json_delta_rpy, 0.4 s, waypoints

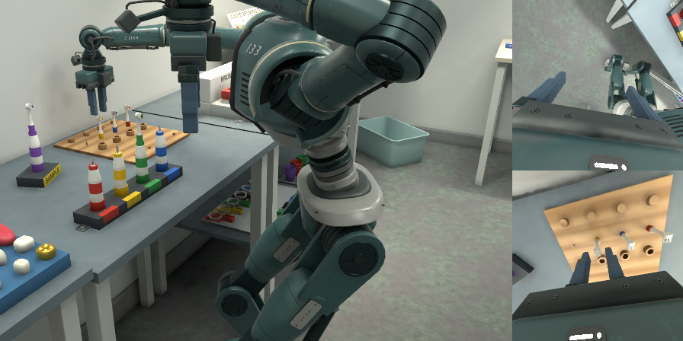R 540 -435 902, 0 0 -100, -49 -87 0, 28. L 233 345 1138, 0 0 -100, 0 -100 0, 110. Base. Camera 199 1117 1381, -7 -91 -40, -100 8 1

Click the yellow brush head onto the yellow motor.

{"right": {"position": {"x": -0.2, "y": 0.3, "z": -76.0}}, "base": {"forward": -0.1, "left": 0.0, "turn_left": 0.0}}
